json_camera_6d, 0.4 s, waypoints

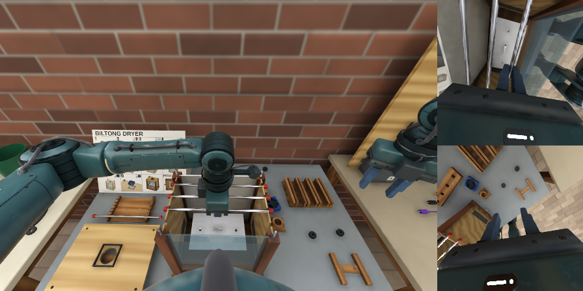R 389 103 426, 0 77 64, 87 31 -37, 44. L -2 172 462, 0 77 64, -2 64 -77, 7. Base. Head 0 40. Camera 712, 0 -77 -64
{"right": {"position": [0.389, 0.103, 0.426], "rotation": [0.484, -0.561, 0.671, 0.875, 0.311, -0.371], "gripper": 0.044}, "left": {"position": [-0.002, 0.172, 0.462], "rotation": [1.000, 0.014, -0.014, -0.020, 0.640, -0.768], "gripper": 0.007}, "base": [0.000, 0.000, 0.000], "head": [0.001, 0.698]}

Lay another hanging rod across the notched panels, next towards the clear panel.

{"right": {"position": [0.389, 0.103, 0.426], "rotation": [0.484, -0.561, 0.671, 0.875, 0.311, -0.371], "gripper": 0.044}, "left": {"position": [-0.002, 0.172, 0.462], "rotation": [1.000, 0.012, -0.010, -0.016, 0.642, -0.767], "gripper": 0.018}, "base": [0.000, 0.000, 0.000], "head": [0.003, 0.698]}
